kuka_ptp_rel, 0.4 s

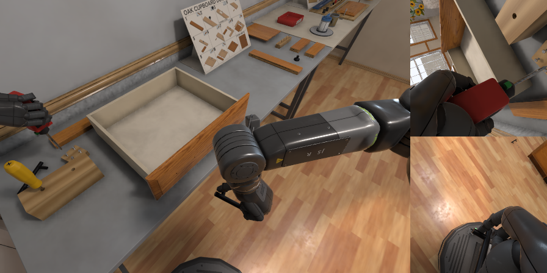R joints 89 21 -97 126 -92 100 32, 289 -57 109, 15 34 -93, -23 -90 -36, 58, tips 17 -5 125, 16 91 126, 7 45 63, -10 43 56, -22 41 51. L joints 68 96 -72 91 -41 50 35, 454 512 204, 82 7 -56, 8 97 24, 15, tips 21 -32 123, 25 -75 126, 5 -50 112, -10 -38 102, -21 -41 100. Torso joints 297. Base. Head 5 48. Camera 88 10 583, 64 6 -77, 9 -100 0

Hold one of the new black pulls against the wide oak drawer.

R: PTP_REL {A1 1.76, A2 -3.54, A3 -3.80, A4 -0.80, A5 -6.19, A6 -0.64, A7 -12.59}
R: GRIP(42.7)
R: SET_thumb({thumb_x -1.6, thumb_y -0.2, thumb_z 0.0})
L: PTP_REL {A1 0.08, A2 0.05, A3 0.12, A4 0.04, A5 -0.08, A6 0.11, A7 0.15}
L: GRIP(0.6)
SET_torso({t1 -1.0})
